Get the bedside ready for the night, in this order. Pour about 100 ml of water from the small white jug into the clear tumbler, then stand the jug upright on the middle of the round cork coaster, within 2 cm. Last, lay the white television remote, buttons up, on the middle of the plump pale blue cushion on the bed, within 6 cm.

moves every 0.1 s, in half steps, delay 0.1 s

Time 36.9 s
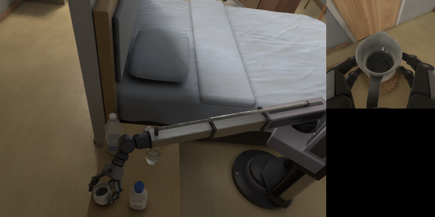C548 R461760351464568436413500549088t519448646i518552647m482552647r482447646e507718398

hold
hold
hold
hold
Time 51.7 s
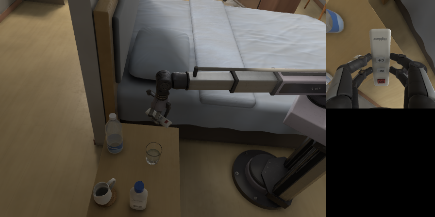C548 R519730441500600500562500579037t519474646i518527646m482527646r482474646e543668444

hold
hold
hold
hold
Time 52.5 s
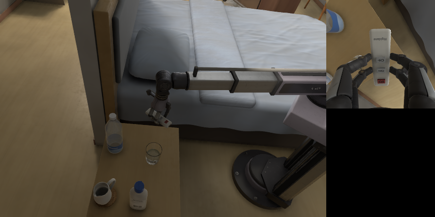C548 R519730441500600500562500579037t519474646i518527646m482527646r482474646e543668444

hold
hold
hold
hold
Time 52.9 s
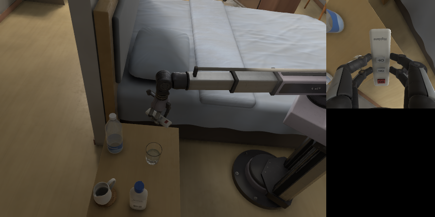C548 R519730441500600500562500579037t519474646i518527646m482527646r482474646e543668444

hold
hold
hold
hold
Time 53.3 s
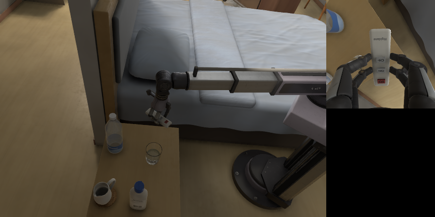C548 R519730441500600500562500579037t519474646i518527646m482527646r482474646e543668444

hold
hold
hold
hold
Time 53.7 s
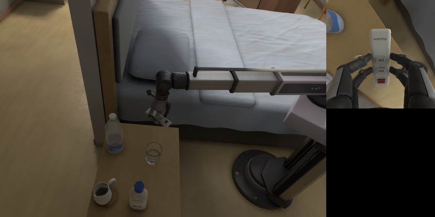C548 R519730441500600500562500579037t519474646i518527646m482527646r482474646e543668444

hold
hold
hold
hold
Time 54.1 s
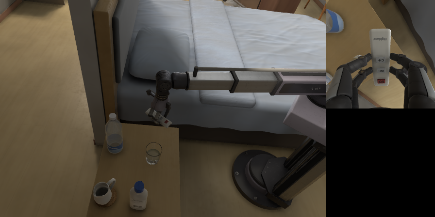C548 R519730441500600500562500579037t519474646i518527646m482527646r482474646e543668444

hold
hold
hold
R500500511
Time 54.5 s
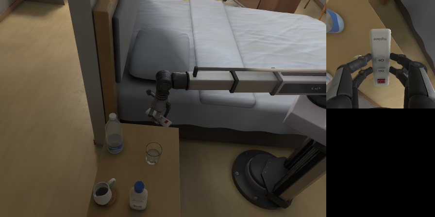C548 R519730441500600500562500579037t519474646i518527646m482527646r482474646e543668444

R500500526502500501500
R503500551501500503500
R506500576503500503500
R506498602
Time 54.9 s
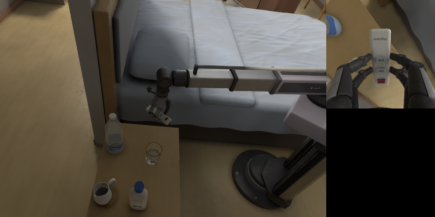C548 R519730449499600501562500579037t519474646i518527646m482527646r482474646e544668448

R505500614503500503500
R505500625
R507500630
R504498627
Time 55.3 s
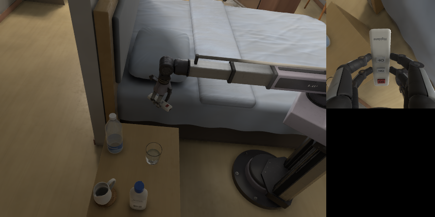C548 R520730473497600502562500578037t519474646i518527646m482527646r482474646e547668468

R505500625
R505500625
R503500629501500498500
R504500627
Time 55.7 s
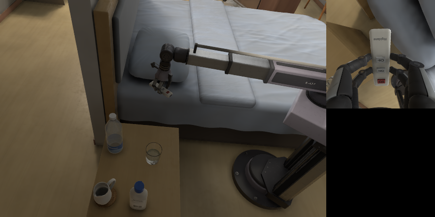C548 R521730499497600502562500578037t519474646i518527646m482527646r482474646e548668491

R503500629499500497500
R503500629
R502500626
R503500624501500498500
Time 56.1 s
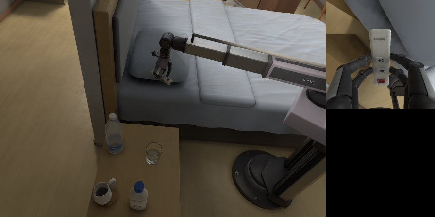C548 R522730526499600501562500579037t519474646i518527646m482527646r482474646e547668515

R504500627
R504500627
R505500630498500499500
R504500627
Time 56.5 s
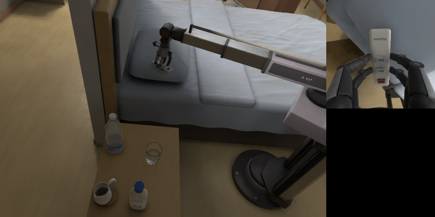C548 R523730552499600501562500579037t519474646i518527646m482527646r482474646e546668539

R502500626
R502500626
R503500629
R504500627
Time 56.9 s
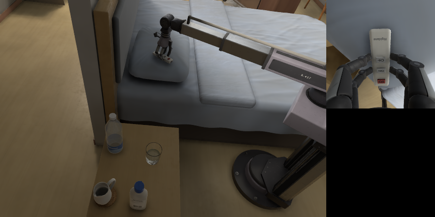C548 R523730578500600499562501579037t519474646i518527646m482527646r482474646e546668564

R504500627
R505500625
R506500623
R505500610
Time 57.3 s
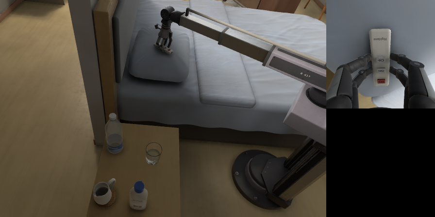C548 R524730604500600499562501579037t519474646i518527646m482527646r482474646e545668588

R503500592
R502500564
R502500538
R501500518
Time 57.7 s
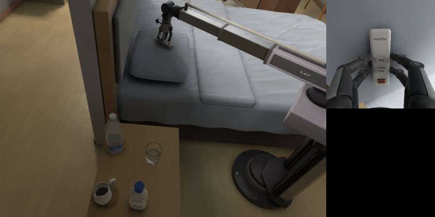C548 R525730621500600499562501579037t519474646i518527646m482527646r482474646e545668606

hold
hold
hold
hold
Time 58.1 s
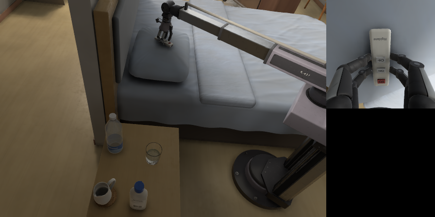C548 R525730623500600500562500579037t519474646i518527646m482527646r482474646e545668608

hold
hold
R499500497
hold
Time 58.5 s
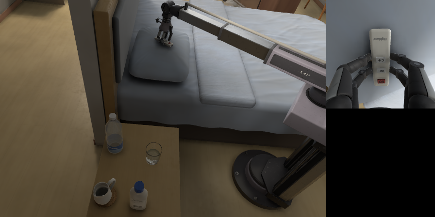C548 R525730623500600500562500579037t519474646i518527646m482527646r482474646e545668608

hold
hold
hold
hold
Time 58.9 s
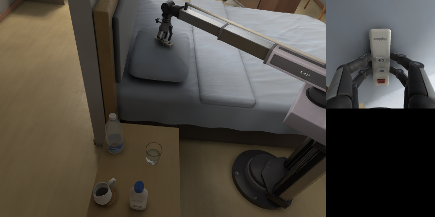C548 R525730622500600500562500579037t519474646i518527646m482527646r482474646e545668607

hold
hold
R500502500
R500504500
